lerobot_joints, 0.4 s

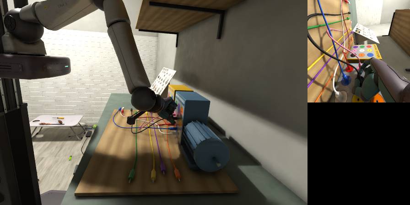R joints 12 74 -10 80 -81 -70 -23, 653 -2 909, 73 23 -65, -12 97 21, 9, tips 20 30 106, 18 63 108, 7 45 64, -10 42 57, -22 41 51. Torso joints 827. Base. Camera 557 -652 1154, 0 97 -26, 100 1 6
{"j1.pos": 12.5, "j2.pos": 73.6, "j3.pos": -9.5, "j4.pos": 80.3, "j5.pos": -80.7, "j6.pos": -69.6, "j7.pos": -22.9, "grip.pos": 9, "thumb_x.pos": 19.8, "thumb_y.pos": 30.4, "thumb_z.pos": 106.2, "index_x.pos": 18.5, "index_y.pos": 63.2, "index_z.pos": 108.3, "middle_x.pos": 6.5, "middle_y.pos": 44.8, "middle_z.pos": 63.9, "ring_x.pos": -9.8, "ring_y.pos": 42.5, "ring_z.pos": 56.8, "little_x.pos": -21.9, "little_y.pos": 41.2, "little_z.pos": 51.3, "t1.pos": 827.0, "forward.pos": 0.0, "left.pos": 0.0, "turn_left.pos": 0.0}

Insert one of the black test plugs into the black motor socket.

{"j1.pos": 12.9, "j2.pos": 72.6, "j3.pos": -9.6, "j4.pos": 83.7, "j5.pos": -80.3, "j6.pos": -70.2, "j7.pos": -25.5, "grip.pos": 8, "thumb_x.pos": 18.1, "thumb_y.pos": 30.2, "thumb_z.pos": 106.3, "index_x.pos": 17.5, "index_y.pos": 63.8, "index_z.pos": 107.6, "middle_x.pos": 6.5, "middle_y.pos": 43.9, "middle_z.pos": 72.8, "ring_x.pos": -9.8, "ring_y.pos": 40.5, "ring_z.pos": 62.8, "little_x.pos": -21.4, "little_y.pos": 38.6, "little_z.pos": 58.1, "t1.pos": 827.0, "forward.pos": -0.2, "left.pos": 0.0, "turn_left.pos": 0.0}
